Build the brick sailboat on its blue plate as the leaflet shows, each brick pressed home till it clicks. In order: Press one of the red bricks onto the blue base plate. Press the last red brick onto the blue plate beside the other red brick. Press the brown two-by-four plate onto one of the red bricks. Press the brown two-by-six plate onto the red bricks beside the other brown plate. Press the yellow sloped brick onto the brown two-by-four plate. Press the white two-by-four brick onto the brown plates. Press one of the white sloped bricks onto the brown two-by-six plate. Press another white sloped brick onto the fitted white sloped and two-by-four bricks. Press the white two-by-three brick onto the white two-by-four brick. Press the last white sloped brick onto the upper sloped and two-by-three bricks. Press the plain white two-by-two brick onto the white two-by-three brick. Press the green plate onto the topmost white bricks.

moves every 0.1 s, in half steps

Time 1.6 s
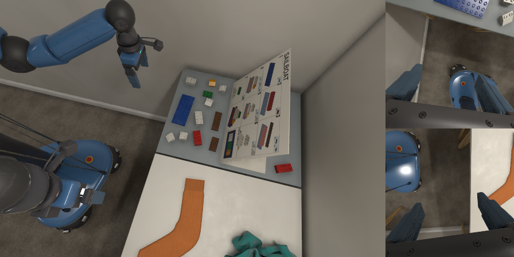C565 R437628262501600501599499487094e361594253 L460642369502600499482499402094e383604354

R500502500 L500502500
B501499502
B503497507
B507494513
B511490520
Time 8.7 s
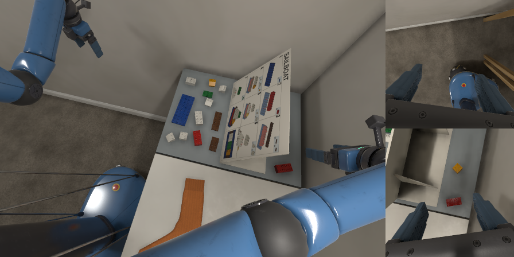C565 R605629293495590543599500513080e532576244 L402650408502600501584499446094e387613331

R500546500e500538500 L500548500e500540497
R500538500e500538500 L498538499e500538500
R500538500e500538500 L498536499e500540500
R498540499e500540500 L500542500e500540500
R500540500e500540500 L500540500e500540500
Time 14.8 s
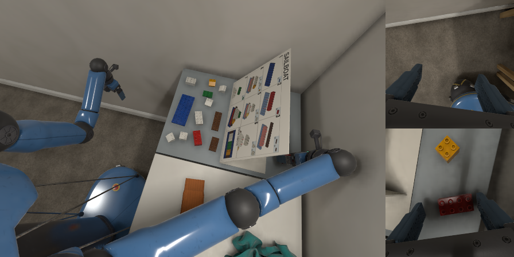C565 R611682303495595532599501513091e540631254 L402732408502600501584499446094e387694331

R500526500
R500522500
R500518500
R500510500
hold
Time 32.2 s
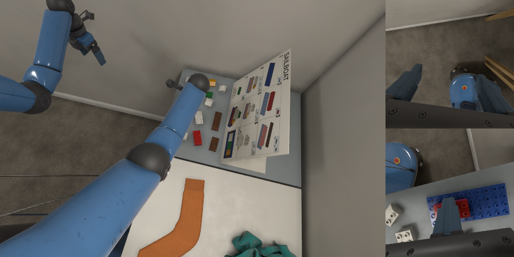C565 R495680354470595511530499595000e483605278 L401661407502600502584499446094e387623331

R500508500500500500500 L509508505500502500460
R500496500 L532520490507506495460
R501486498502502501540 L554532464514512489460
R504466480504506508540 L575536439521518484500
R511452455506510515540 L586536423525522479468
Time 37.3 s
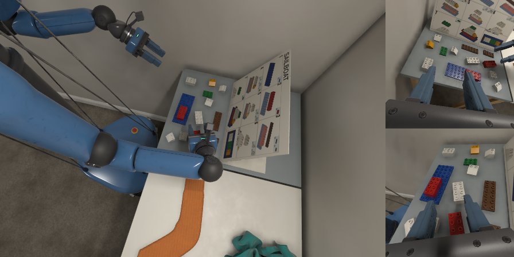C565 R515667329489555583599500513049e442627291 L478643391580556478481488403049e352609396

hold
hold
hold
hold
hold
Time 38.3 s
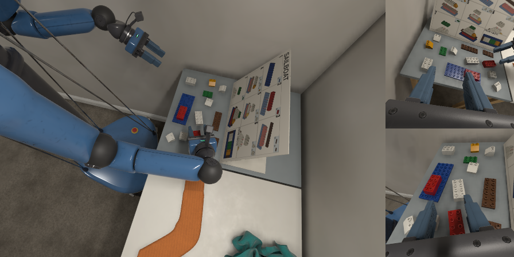C565 R515670328489555583599500513049e443627291 L478643391580556478481488403049e352609396

R505552491
R504554495500500500500
R503548497
R500538497
R498530499
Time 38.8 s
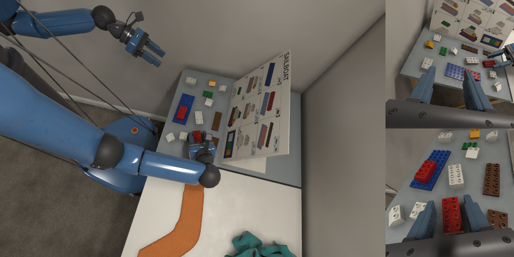C565 R516682326489554583599500513049e446626290 L478643391580556478481488403049e352609396

R500522500500500500460
R500514500500500500460
R500506500500500500460
hold
hold
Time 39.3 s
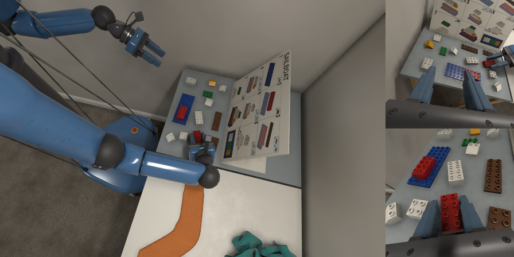C565 R516684326489554583599500513031e448626290 L478643391580556478481488403049e352609396

R500500500500500500463
hold
hold
R500498503
R497474513500504500500
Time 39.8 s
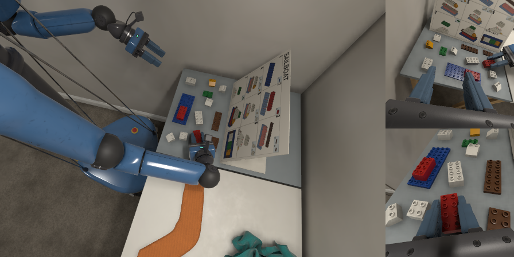C565 R516683327490554583599500512030e447626290 L478643391580556478481488403049e352609396

R491452531500508500500
R480456569500518500500
R473470604500526500500
R469480619501532498500
R467488620503534500500
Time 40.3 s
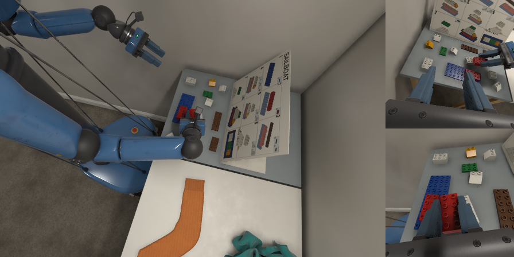C565 R511673347505555583600500494030e429630295 L478643391580556478481488403049e352609396

R468494613503532500500
R472498601503528500500
R481508575501520498500
R488518547500512500500
R494516523502506501500
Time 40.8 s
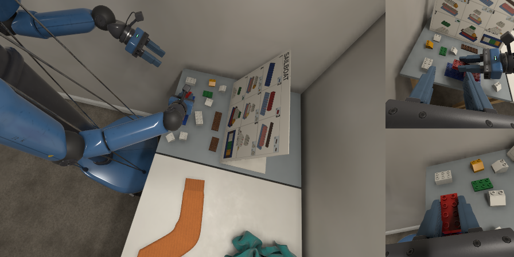C565 R504674372523554581596500472030e418630294 L478643391580556478481488403049e352609396

R497508507
hold
hold
R501514498
R501524498497502500500
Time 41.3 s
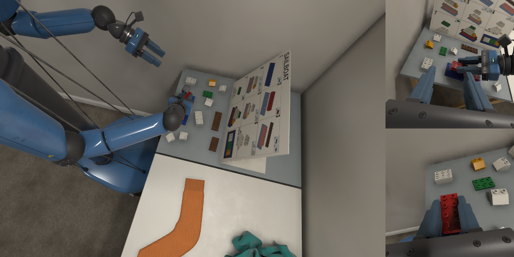C565 R504676372524554581596500472030e418630293 L478643391580556478481488403049e352609396

R501526498
R498526499
R500520497
R500512497
R500508497
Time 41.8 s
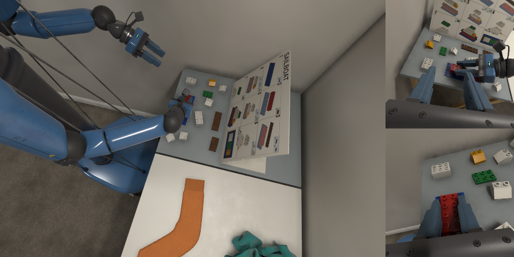C565 R504681371524555580596500471030e419630294 L478643391580556478481488403049e352609396

R498508499
R498510499
R498514499
R497520500496500502500
R496528499
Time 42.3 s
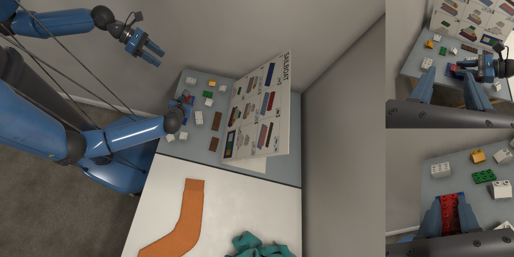C565 R504681371525554580596500471030e419630294 L478643391580556478481488403049e352609396

R496536499
R496538499493498502500
R496534499
hold
hold
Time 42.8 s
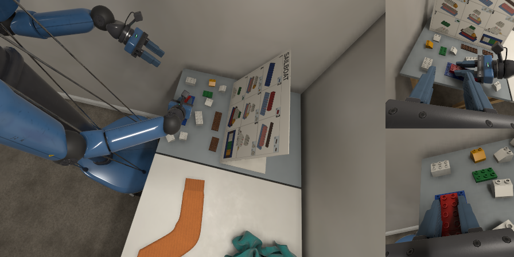C565 R504683371525554580596499471030e419630294 L478643391580555478481488403049e352609396

R497518500496500502500
R500506500498500499511
R500502500
R500502500500500500500
R500502500
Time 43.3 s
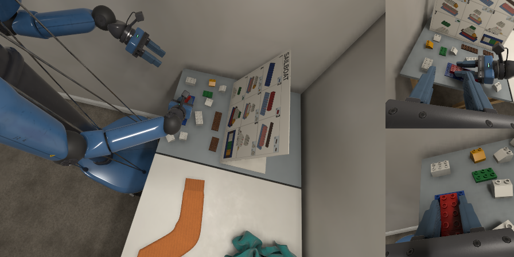C565 R504683371525554581596500471041e418630294 L478643391580556478481488403049e352609396

hold
hold
R501498498498500499509
R505472494
R512450482500500500489
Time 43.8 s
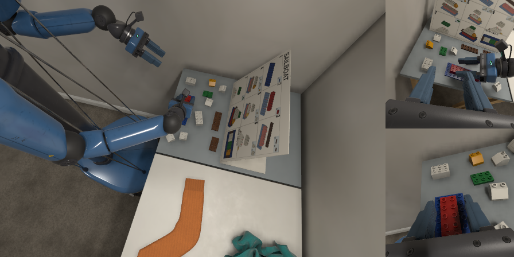C565 R505678370525554580596499471050e418630293 L478643391580556478481488403049e352609396

R533456447
R555474416
R566492402499502502500
R570506397
R570512394
